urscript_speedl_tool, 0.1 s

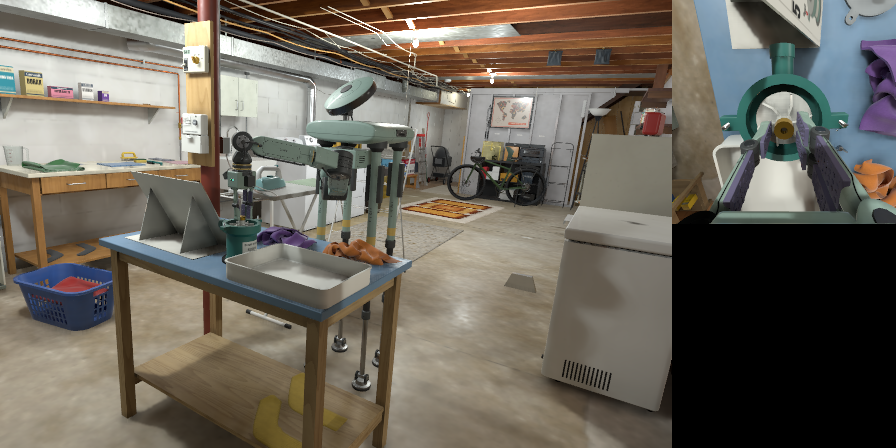R -308 310 1439, 0 100 0, 57 0 82, 31. Base. Camera 478, 1 22 97, 100 -5 0

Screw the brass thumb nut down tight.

speedl(in_tool([0.000, 0.000, 0.000, 0.01, -0.03, -2.21]), a=5)
rq_move(189)
set_base([0.000, 0.000, 0.00])
